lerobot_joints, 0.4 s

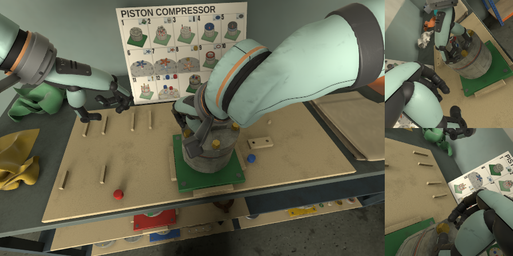R joints 137 54 -103 129 88 -56 94, 432 4 164, 0 0 -100, 81 59 0, 11, tips 14 23 90, 15 56 91, 5 37 62. L joints 90 84 -48 127 130 -76 27, 427 143 222, 0 0 -100, -45 89 0, 14, tips 14 -21 91, 14 -57 91, 5 -37 62. Torso joints 155. Base. Head -1 37. Camera 206 0 460, 63 -1 -78, -2 -100 1
{"right_j1.pos": 136.7, "right_j2.pos": 54.0, "right_j3.pos": -103.1, "right_j4.pos": 128.5, "right_j5.pos": 88.5, "right_j6.pos": -55.8, "right_j7.pos": 93.7, "right_grip.pos": 14, "right_thumb_x.pos": 14.2, "right_thumb_y.pos": 22.8, "right_thumb_z.pos": 90.4, "right_index_x.pos": 14.5, "right_index_y.pos": 56.2, "right_index_z.pos": 91.1, "right_middle_x.pos": 5.3, "right_middle_y.pos": 36.9, "right_middle_z.pos": 62.2, "left_j1.pos": 90.4, "left_j2.pos": 83.5, "left_j3.pos": -47.9, "left_j4.pos": 127.2, "left_j5.pos": 129.5, "left_j6.pos": -76.4, "left_j7.pos": 27.3, "left_grip.pos": 17, "left_thumb_x.pos": 14.2, "left_thumb_y.pos": -20.8, "left_thumb_z.pos": 90.7, "left_index_x.pos": 14.2, "left_index_y.pos": -57.2, "left_index_z.pos": 91.5, "left_middle_x.pos": 5.2, "left_middle_y.pos": -36.6, "left_middle_z.pos": 62.0, "t1.pos": 155.0, "forward.pos": 0.0, "left.pos": 0.0, "turn_left.pos": 0.0, "pan.pos": -1.0, "tilt.pos": 37.0}

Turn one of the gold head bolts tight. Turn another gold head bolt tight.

{"right_j1.pos": 140.2, "right_j2.pos": 66.9, "right_j3.pos": -103.1, "right_j4.pos": 130.4, "right_j5.pos": 100.2, "right_j6.pos": -57.3, "right_j7.pos": 80.5, "right_grip.pos": 14, "right_thumb_x.pos": 14.1, "right_thumb_y.pos": 22.8, "right_thumb_z.pos": 90.4, "right_index_x.pos": 14.5, "right_index_y.pos": 56.2, "right_index_z.pos": 91.1, "right_middle_x.pos": 5.3, "right_middle_y.pos": 37.0, "right_middle_z.pos": 62.4, "left_j1.pos": 98.2, "left_j2.pos": 70.1, "left_j3.pos": -57.4, "left_j4.pos": 125.5, "left_j5.pos": 111.2, "left_j6.pos": -78.3, "left_j7.pos": 54.2, "left_grip.pos": 10, "left_thumb_x.pos": 14.3, "left_thumb_y.pos": -23.9, "left_thumb_z.pos": 89.9, "left_index_x.pos": 14.3, "left_index_y.pos": -54.2, "left_index_z.pos": 91.0, "left_middle_x.pos": 5.2, "left_middle_y.pos": -36.6, "left_middle_z.pos": 61.7, "t1.pos": 155.0, "forward.pos": 0.0, "left.pos": -0.1, "turn_left.pos": 0.0, "pan.pos": -1.0, "tilt.pos": 37.0}
